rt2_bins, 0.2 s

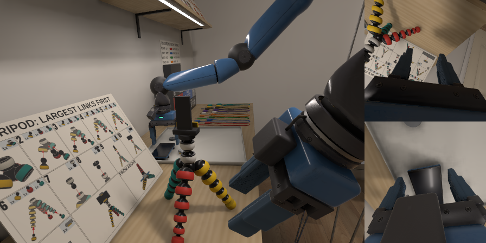R 636 -267 856, 0 0 -100, -97 25 0, 89. L 514 353 990, 49 -41 -77, 26 91 -32, 50. Base. Camera 589 592 1167, -3 -96 -26, -100 5 -8

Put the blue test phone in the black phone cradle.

0 128 128 122 128 128 128 13 128 128 128 128 128 128 119 128 128 128
